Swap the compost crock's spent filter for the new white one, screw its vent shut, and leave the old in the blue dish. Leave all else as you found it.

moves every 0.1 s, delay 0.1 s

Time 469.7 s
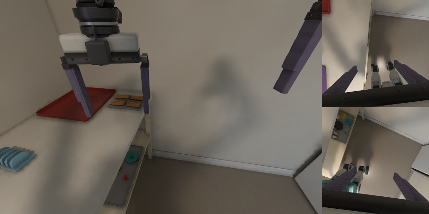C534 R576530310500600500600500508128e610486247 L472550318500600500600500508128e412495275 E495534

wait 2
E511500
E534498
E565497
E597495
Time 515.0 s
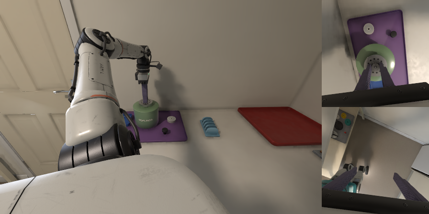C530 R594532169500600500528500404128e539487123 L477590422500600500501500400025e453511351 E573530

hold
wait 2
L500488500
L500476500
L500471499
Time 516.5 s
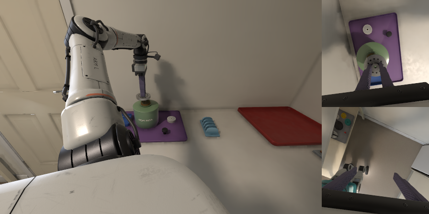C530 R594532169500600500528500404128e539487123 L474578417500600501501501400025e449504346 E573530

L467503460e466486465
L468509461
L472521466
L477534472
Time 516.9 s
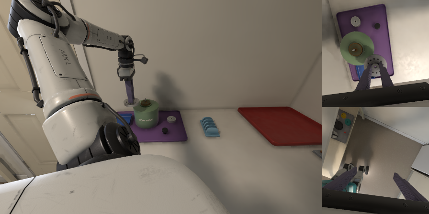C530 R594532169500600500528500404128e539487123 L460580400500600501501501400025e434497331 E573530

L485544481
L491548489
L496551495e497516513
L499551499e499519517
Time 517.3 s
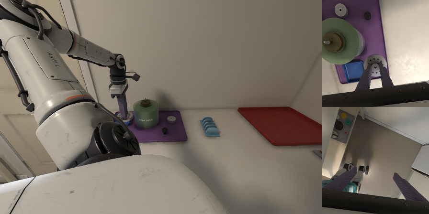C530 R594531169500600500528500404128e539487123 L452598391500600500501500400025e429499327 E573530

L500548500
L500543500
L500531500
L500519500500500500511
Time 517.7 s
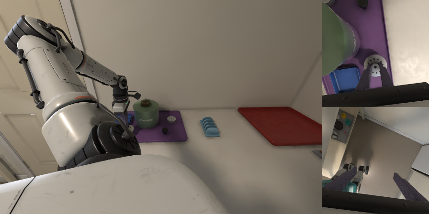C530 R594532169500600500528500404128e539487123 L452619391500600500501500400025e429507335 E573530

L499509500
hold
hold
hold
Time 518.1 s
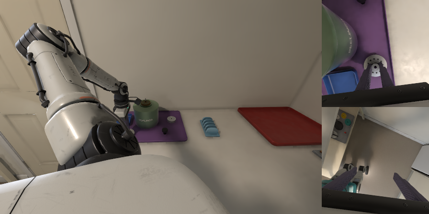C530 R594532169500600500528500404128e539487123 L452625391500600500501500400028e430510337 E573530

hold
hold
hold
L500487500
L500473500e495489488
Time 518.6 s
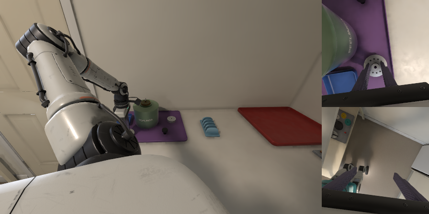C530 R594532169500600500528500404128e539487123 L452625391500600500500500400036e430510337 E573530

L500462500e494486484
L501456500e496484483
L501452501e498483483
L503452503500500500540e500485486
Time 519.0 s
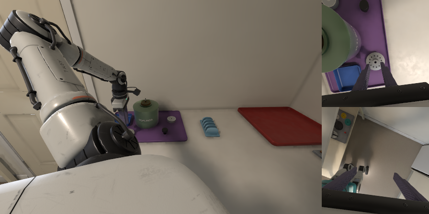C530 R594532169500600500528500404128e539487123 L452607391500600500500500400036e428502329 E573530

L507453508e504488493
L511456514e508492501
L518465522
L524475529
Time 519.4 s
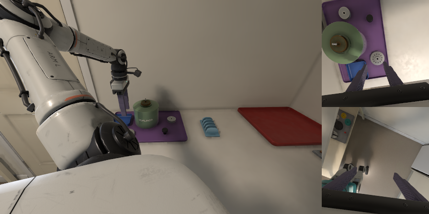C530 R594532169500600500528500404128e539487123 L456587396500600500501500400075e432498329 E573530

L529486534
L531495537
L531501538
L529503536
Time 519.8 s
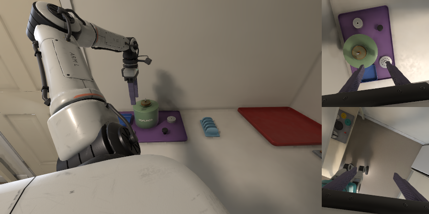C530 R594532169500600500528500404128e539487123 L467581408500600500501500400076e441501339 E573530

L523505528
L515506519
L507503510
hold
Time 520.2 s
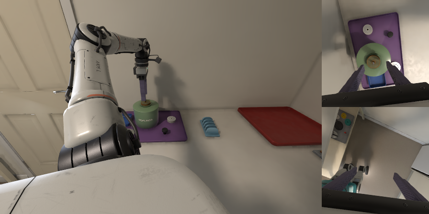C530 R594532169500600500528500404128e539487123 L477583420500600499501499400076e452509350 E573530

hold
L500500500
L500502500
L500511500
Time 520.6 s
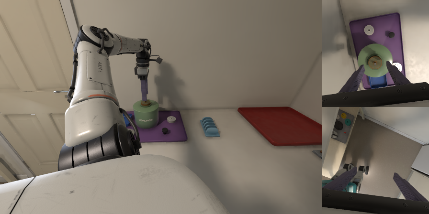C530 R594532169500600500528500404128e539487123 L477583421500600500501500400076e453510351 E573530

L501521500
L501524500
L500521500
L500512500
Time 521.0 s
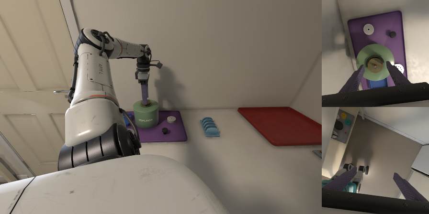C530 R594532169500600500528500404128e539487123 L477590421500600500501500400076e452512351 E573530

L500504500
hold
L500500500500500500470
hold
hold
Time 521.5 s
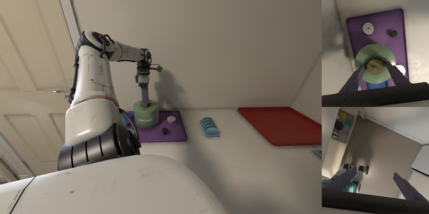C530 R594532169500600500528500404128e539487123 L477593421500600500501500400076e452513352 E573530

hold
hold
hold
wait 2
L500491500
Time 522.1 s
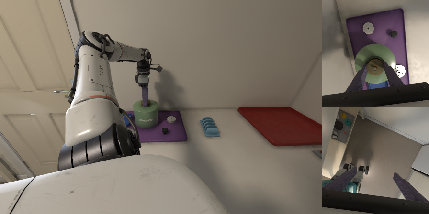C530 R594532169500600500528500404128e539487123 L477593421500600500501500400055e452513352 E573530

L500482500
L500477500
L500477500
L500479500
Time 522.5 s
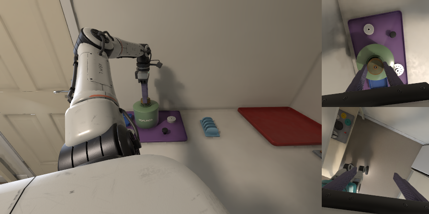C530 R594532169500600500528500404128e539487123 L478587421500600500501500400055e452511351 E573530

L500483500
L500490500
hold
hold
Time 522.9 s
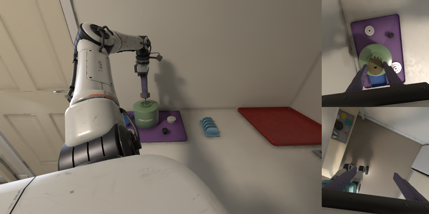C530 R594532169500600500528500404128e539487123 L477580421500600500501500400055e453509350 E573530

hold
hold
L487500500
L473500501
L462499501
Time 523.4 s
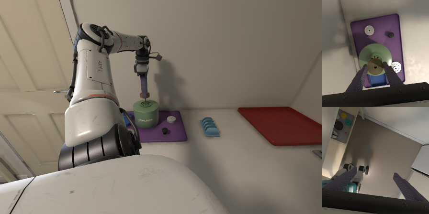C530 R594532169500600500528500404128e539487123 L475580421500600500500500400055e452509350 E573530

L455500501
L451501501e482508496
L451505501
L455516501
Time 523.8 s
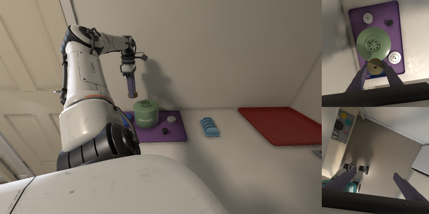C530 R594532169500600500528500404128e539487123 L457580422501600500501500400055e445511348 E573530

L462527501
L472537501
L481543501
L489547501
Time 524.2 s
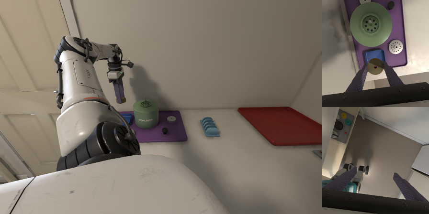C530 R594532169500600500528500404128e539487123 L440591423501600500501500400055e440517348 E573530

L496546500
L499537500
L499526500
L500513500
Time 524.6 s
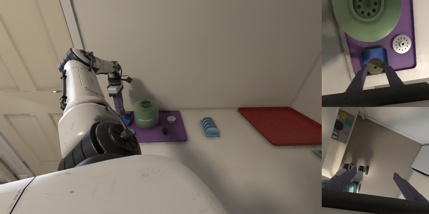C530 R594532169500600500528500404128e539487123 L437610423500600500501500400055e439524350 E573530

hold
L500500500
hold
L500501500
L500508500
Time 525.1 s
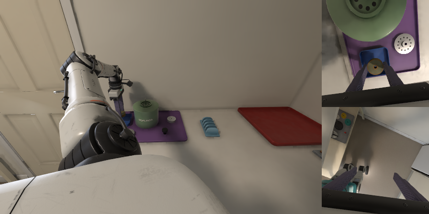C530 R594532169500600500528500404128e539487123 L437614423500600500501500400055e439526350 E573530

L500516500
L500521500
L500522500
L500518501
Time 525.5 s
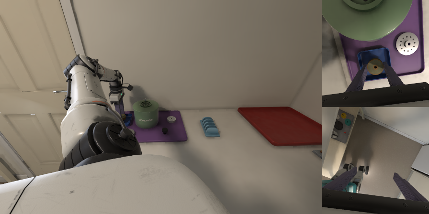C530 R594532169500600500528500404128e539487123 L437621423500600500501500400055e440528351 E573530

L500512500500500500511
L500505500
hold
hold
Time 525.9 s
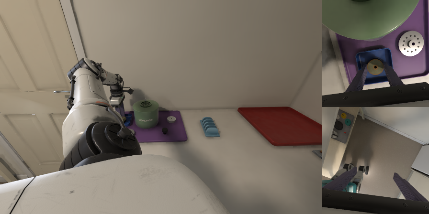C530 R594532169500600500528500404128e539487123 L437625423500600500501500400055e441531353 E573530

hold
hold
L500500500
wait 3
L500485500
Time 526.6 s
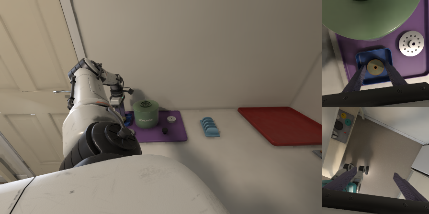C530 R594532169500600500528500404128e539487123 L437625423500600500501500400066e442531353 E573530

L500469500
L499456499
L501450499e494480491
L503447500e497481492
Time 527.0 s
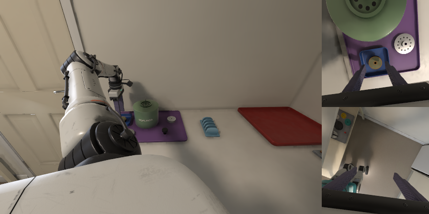C530 R594532169500600500528500404128e539487123 L437611423500600500501500400066e440525351 E573530

L507447500500500500510e501482496
L517450501
L528456501
L540470501
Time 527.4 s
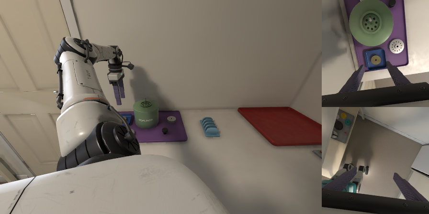C530 R594532169500600500528500404128e539487123 L443588423500600501500501400076e440517348 E573530

L548482502
L553493502
L555499502
L556501502
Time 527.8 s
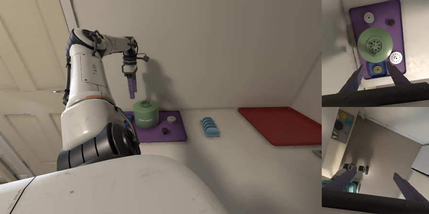C530 R594532169500600500528500404128e539487123 L464581424499600500500500400076e447512349 E573530

L555501502
L554501502
L554501503
L555503503
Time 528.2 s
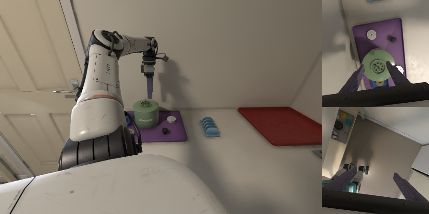C530 R594532169500600500528500404128e539487123 L487581424499600500500500400076e459512354 E573530

L554507503
L549517502
L542530502
L531541503
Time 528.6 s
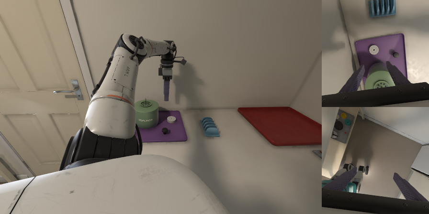C530 R594532169500600500528500404128e539487123 L509587424499600500501500400076e475515357 E573530

L520548502
L510552502
L504552502
L501543502
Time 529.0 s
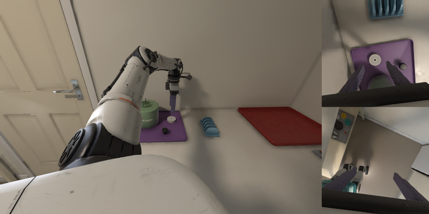C530 R594532169500600500528500404128e539487123 L517608425499600500501500400076e484523359 E573530

L500531501
L500516501
L500505501
hold
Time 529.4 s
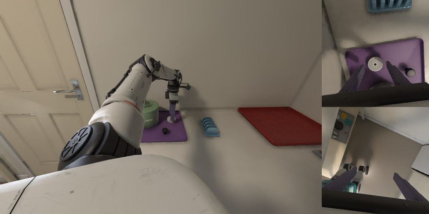C530 R594532169500600500528500404128e539487123 L517620425500600500501500400076e486530360 E573530

hold
L500507500
L500514500
L500515500
L500512500
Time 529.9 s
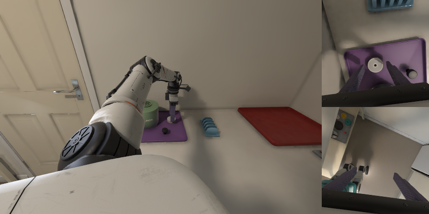C530 R594532169500600500528500404128e539487123 L517623425500600500501500400076e487531361 E573530

L500507500
hold
hold
L500500500500500500470
hold
